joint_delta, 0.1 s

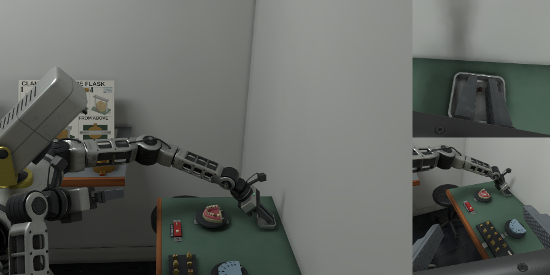R joints 67 40 -12 140 -82 83 2, 296 -68 366, 36 85 -39, 90 -20 38, 110. L joints 83 39 -103 43 -91 29 13, 718 401 25, 71 3 -70, 5 -100 0, 14. Torso joints 381. Camera 647 -926 975, -11 89 -44, 99 14 4

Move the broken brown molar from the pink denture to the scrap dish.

L500500499501499500501506
